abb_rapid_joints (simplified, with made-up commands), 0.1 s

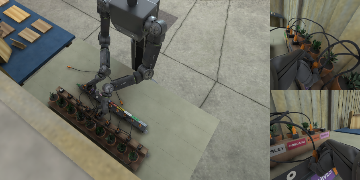R joints 7 6 -41 89 -51 -58 127, 530 -49 43, 67 34 -66, 57 -80 18, 0, tips 19 31 89, 15 50 91, 5 38 53, -9 36 46, -19 35 42. L joints 25 8 -31 78 -31 -58 134, 659 139 109, 78 -34 -53, -34 -94 10, 0, tips 15 -31 89, 16 -49 92, 6 -38 53, -9 -37 47, -18 -36 42. Torso joints 824. Base. Camera 913 634 1314, -41 -29 -87, -58 82 0
T_ROB_R: MoveAbsJ [7.0,6.1,-41.4,88.6,-51.2,-58.2,127.3], v10, fine, tool0;
T_ROB_R: g_MoveTo 0.2;
T_ROB_R: Set_thumb [19.3,30.8,88.5];
T_ROB_R: Set_index [15.4,49.8,91.3];
T_ROB_R: Set_middle [5.3,37.6,52.9];
T_ROB_R: Set_ring [-8.5,36.1,46.4];
T_ROB_R: Set_little [-18.9,34.8,42.1];
T_ROB_L: MoveAbsJ [25.0,7.8,-30.6,78.1,-30.8,-57.8,134.3], v10, fine, tool0;
T_ROB_L: g_MoveTo 0.1;
T_ROB_L: Set_thumb [14.6,-30.5,88.6];
T_ROB_L: Set_index [16.2,-48.6,92.1];
T_ROB_L: Set_middle [5.6,-38.0,52.6];
T_ROB_L: Set_ring [-8.5,-36.6,47.1];
T_ROB_L: Set_little [-18.5,-35.7,42.2];
Set_torso [823.8];
Set_base [0.0,0.0,0.0];

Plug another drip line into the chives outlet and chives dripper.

T_ROB_R: MoveAbsJ [7.0,6.0,-41.3,87.8,-51.0,-58.1,127.5], v80, fine, tool0;
T_ROB_R: g_MoveTo 0.0;
T_ROB_R: Set_thumb [18.1,51.2,75.0];
T_ROB_R: Set_index [20.4,28.3,75.9];
T_ROB_R: Set_middle [5.3,37.1,53.2];
T_ROB_R: Set_ring [-8.7,36.0,46.8];
T_ROB_R: Set_little [-18.5,34.8,42.7];
T_ROB_L: MoveAbsJ [25.1,7.4,-30.7,76.9,-30.9,-57.8,134.6], v100, fine, tool0;
T_ROB_L: g_MoveTo 0.0;
T_ROB_L: Set_thumb [17.6,-53.1,74.7];
T_ROB_L: Set_index [20.5,-25.6,74.2];
T_ROB_L: Set_middle [5.6,-38.0,52.7];
T_ROB_L: Set_ring [-8.6,-36.6,47.2];
T_ROB_L: Set_little [-18.3,-35.5,42.4];
Set_torso [821.9];
Set_base [-0.1,0.0,0.0];
